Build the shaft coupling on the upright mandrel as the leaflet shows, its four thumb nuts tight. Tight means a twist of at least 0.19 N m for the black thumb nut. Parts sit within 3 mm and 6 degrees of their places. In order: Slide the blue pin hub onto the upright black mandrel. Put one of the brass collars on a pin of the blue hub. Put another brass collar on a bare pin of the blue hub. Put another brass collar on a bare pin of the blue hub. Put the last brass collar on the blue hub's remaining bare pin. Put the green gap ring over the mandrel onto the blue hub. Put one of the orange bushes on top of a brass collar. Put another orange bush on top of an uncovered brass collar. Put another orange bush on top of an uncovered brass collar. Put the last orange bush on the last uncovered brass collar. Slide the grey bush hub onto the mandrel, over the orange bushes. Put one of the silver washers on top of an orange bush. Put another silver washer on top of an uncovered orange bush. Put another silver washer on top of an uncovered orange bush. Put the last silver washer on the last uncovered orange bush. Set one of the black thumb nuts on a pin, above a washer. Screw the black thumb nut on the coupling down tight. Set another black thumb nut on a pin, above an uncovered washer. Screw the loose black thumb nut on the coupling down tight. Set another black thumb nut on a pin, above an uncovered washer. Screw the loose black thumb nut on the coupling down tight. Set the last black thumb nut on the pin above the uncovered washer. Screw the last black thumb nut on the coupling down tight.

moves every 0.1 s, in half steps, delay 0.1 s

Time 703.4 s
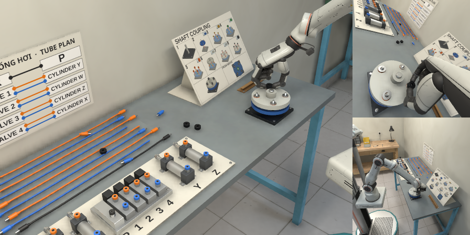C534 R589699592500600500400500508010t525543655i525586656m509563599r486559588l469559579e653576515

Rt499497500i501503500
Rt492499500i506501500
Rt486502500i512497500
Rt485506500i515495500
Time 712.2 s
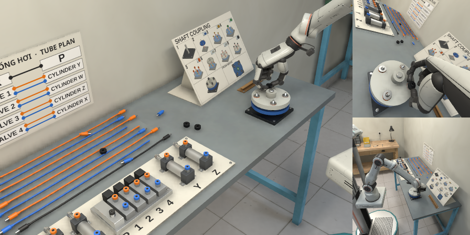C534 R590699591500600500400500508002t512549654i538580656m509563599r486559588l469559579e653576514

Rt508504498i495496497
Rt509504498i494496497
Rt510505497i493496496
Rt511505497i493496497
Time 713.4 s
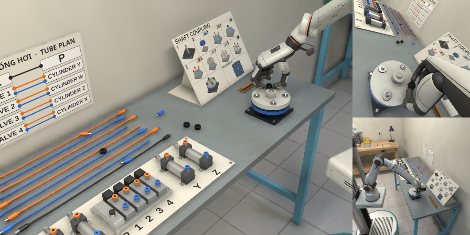C534 R589699591500600500400500508015t526539654i526589655m509563599r486559588l469559579e653576514

Rt485506500i515495500
Rt490507500i510494500
Rt498507499i503493499
Rt503508499i496492498
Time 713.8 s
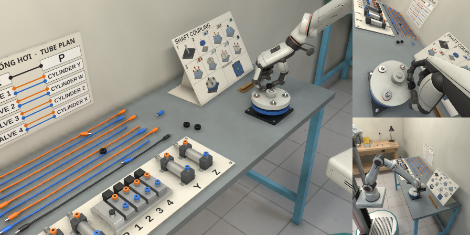C534 R589699591500600500400500508006t509546654i541584656m509563599r486559588l469559579e653576514

Rt506509498i494491497
Rt506506499i495494498
Rt507505498i496495498
Rt508504498i495496498
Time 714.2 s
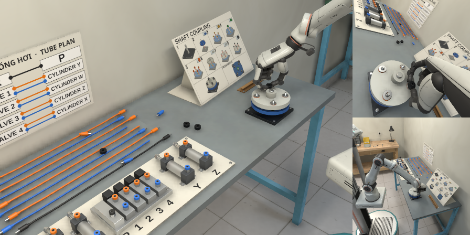C534 R590699591500600500400500508002t512548655i538580656m509563599r486559588l469559579e653576514

Rt509504497i494496497
Rt510505497i494496497
Rt510505497i494496497
Rt510506497i494495497
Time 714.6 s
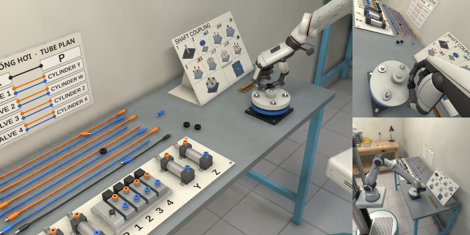C534 R589699592500600500400500508007t519545655i531583656m509563599r486559588l469559579e653576515

Rt509507497i495494497
Rt508508497
Rt504499500i499502500
Rt502496500i499505500
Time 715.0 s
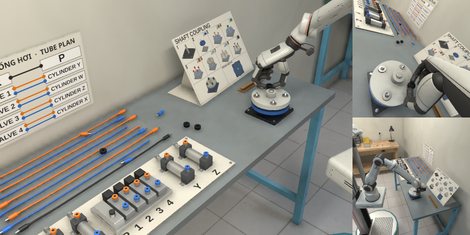C534 R589699592500600500400500508009t525543655i525585656m509563599r486559588l469559579e653576515

Rt500496499
Rt495497499i504503499
Rt488501500i510499500
Rt484505500i514495500
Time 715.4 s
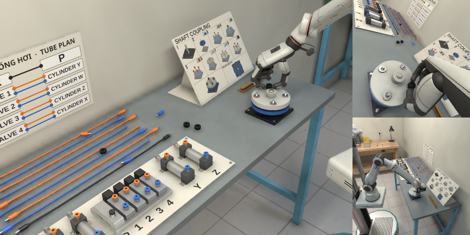C534 R590699591500600500400500508016t524539654i527590656m509563599r486559588l469559579e653576514

Rt487506500i512494500
Rt494507499i505493499
Rt502508499i499492498
Rt506510498i495491497
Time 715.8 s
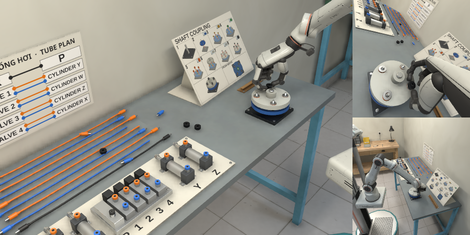C534 R589699591500600500400500508005t509546654i541582656m509563599r486559588l469559579e653576514

Rt507507499
Rt507506499i496495498
R501500498t507505498i495496497
Rt508504497i494496497
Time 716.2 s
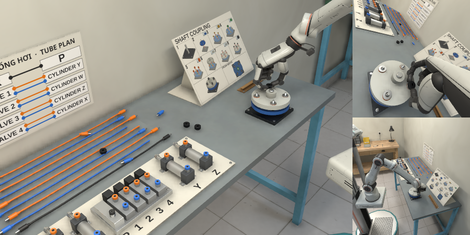C534 R590699591500600500400500508002t512548655i539580656m509563599r486559588l469559579e653576514

Rt509504497i493496497
Rt510505497i493496497
Rt511506497i494495497
Rt510507497i495495497
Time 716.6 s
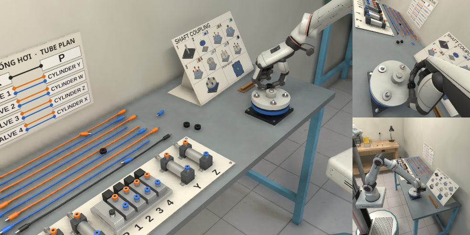C534 R589699592500600500400500508008t519545654i531584656m509563599r486559588l469559579e653576515

Rt509507497
Rt504500500i497501500
Rt502497500i498503500
Rt501496500i499505500
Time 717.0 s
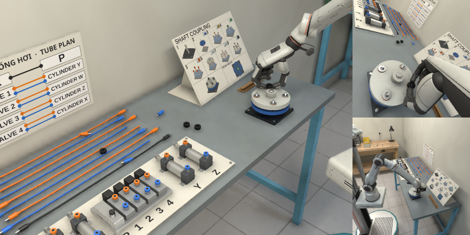C534 R590699592500600500400500508011t526543654i525586656m509563599r486559588l469559579e653576515

Rt498497500i502503500
Rt491499500i508501500
Rt485503500i513497500
Rt485506500i514494500
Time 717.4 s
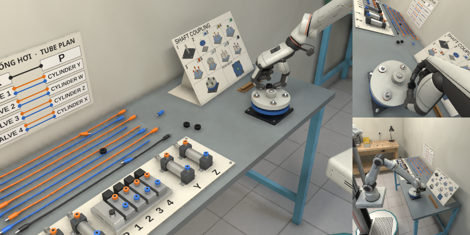C534 R589699591500600500400500508014t518540654i533589656m509563599r486559588l469559579e653576515

Rt491507499i508493499
Rt499508499i501493498
Rt505509499i496492498
Rt506509499i494492498
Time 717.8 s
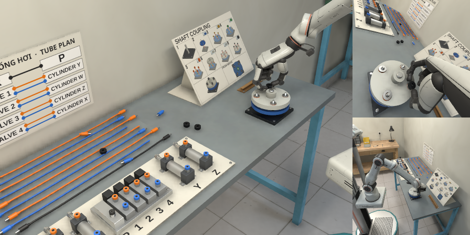C534 R590699591500600500400500508003t510548654i540581655m509563599r486559588l469559579e653576515

Rt507506499
Rt507505498i495495497
Rt508504498i495496497
Rt509504497i494496496
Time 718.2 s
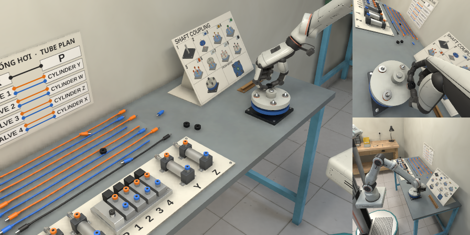C534 R590699591500600500400500508003t512548655i537581656m509563599r486559588l469559579e653576514

Rt511505497i494496497
Rt511505497i494495497
Rt510507497i494494497
Rt509507497i496494497
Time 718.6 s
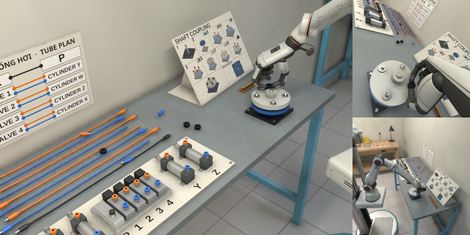C534 R589699592500600500400500508009t522544655i528585656m509563599r486559588l469559579e653576515

hold
Rt503499500i499502500
Rt502496500i499505500
Rt500496499
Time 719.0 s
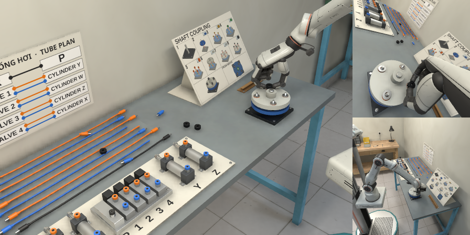C534 R590699592500600500400500508011t526543655i525586656m509563599r486559588l469559579e653576515

Rt494497499i505502499
Rt487501500i511498500
Rt484505500i515495500
Rt488507500i511494500
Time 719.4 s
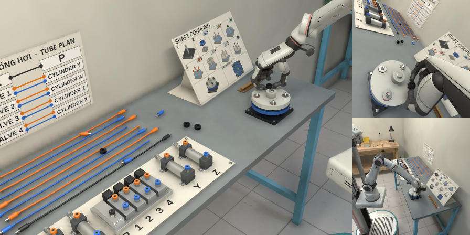C534 R589699591500600500400500508014t517540654i533588656m509563599r486559588l469559579e653576515

Rt496508499i504493499
Rt503509499i497492498
Rt506509498i494491497
Rt507506499
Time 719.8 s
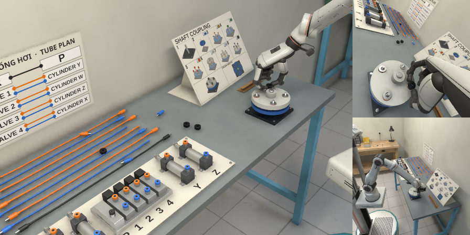C534 R590699591500600500400500508002t511549654i539580655m509563599r486559588l469559579e653576515

Ri496495498
Rt507504498i495496497
Rt508504498i494496497
Rt510504497i494496497
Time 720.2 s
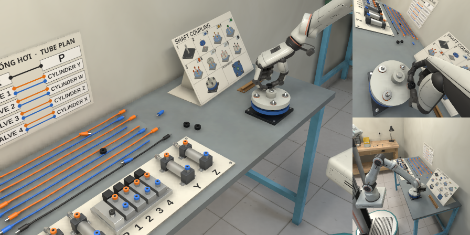C534 R590699591500600500400500508004t513547655i536581656m509563599r486559588l469559579e653576515

Rt511505497i494496497
Rt511506497i494495497
Rt510507497i495494497
Rt508508497
